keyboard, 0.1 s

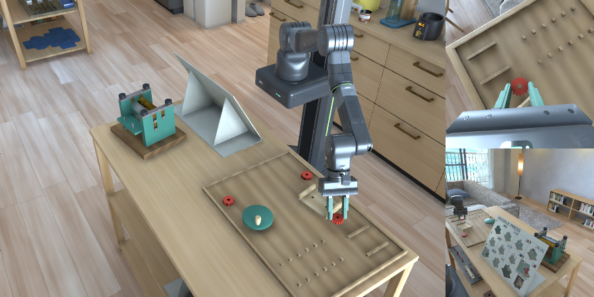R 362 1020 933, 4 91 -42, -100 0 -9, 35. Base. Camera 1073, 0 63 78, 100 0 0

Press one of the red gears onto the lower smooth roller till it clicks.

> a21 r11 w5 i1 e1 l1 x13
